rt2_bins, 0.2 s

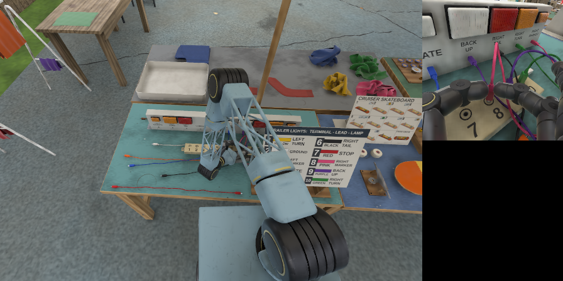R 627 18 916, 69 -67 -29, -68 -73 8, 5, tips 0 -18 157, 30 95 176, 0 11 160, -30 99 175. Base. Head -2 57. Camera 10 202 1909, 55 -2 -83, -3 -100 0

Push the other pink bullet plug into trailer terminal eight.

0 127 127 126 128 128 128 255 128 128 128 128 128 128 128 128 128 128 128 128 128 128 128 128 128
